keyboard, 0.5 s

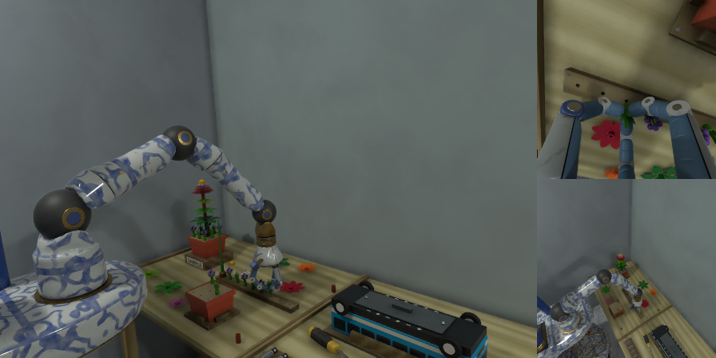R -30 560 1125, 1 100 0, -58 1 82, 7, tips 0 -12 132, 10 6 132, -10 6 132. Base. Camera 599, -1 18 98, 100 6 0

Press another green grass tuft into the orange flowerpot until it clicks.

> a40 r71 s10 x7 thumb 0 1 0 index -2 -2 -2
